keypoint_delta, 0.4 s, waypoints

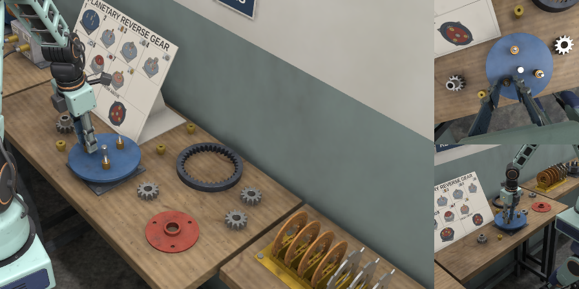R -272 853 1017, 9 99 8, 67 0 -74, 34. Base. Camera 934, 5 64 77, 100 -7 0

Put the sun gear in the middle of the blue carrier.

R484458526492501510508500492 B500500500
